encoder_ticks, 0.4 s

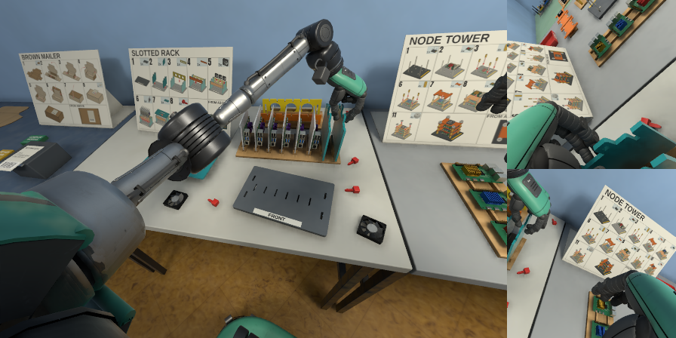R joints 109 51 -69 121 74 -97 66, 480 -130 1071, 0 0 -100, 100 0 0, 96, tips 15 -12 123, 21 106 124, 4 106 125, -13 107 122, -28 104 102. L joints 83 14 -45 52 72 -78 -51, 688 66 924, 14 5 -99, -28 96 1, 9, tips 15 -35 124, 23 -60 125, 6 -58 126, -10 -40 67, -21 -39 60. Torso joints 191. Base. Head 28 37. Camera 159 41 1237, 58 37 -72, 46 -88 -9
3291,2628,1261,3423,2887,943,2795,96,15,-12,123,21,106,124,4,106,125,-13,107,122,-28,104,102,2996,2208,1535,2642,2869,1164,1469,9,15,-35,124,23,-60,125,6,-58,126,-10,-40,67,-21,-39,60,191,0,0,2048,2365,2466

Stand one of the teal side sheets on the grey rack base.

3291,2627,1261,3423,2887,943,2795,96,15,-12,123,21,106,124,4,106,125,-13,107,122,-28,104,102,2995,2206,1536,2636,2871,1164,1464,0,15,-38,125,23,-53,125,6,-53,125,-10,-40,67,-21,-39,60,191,0,0,2048,2365,2466
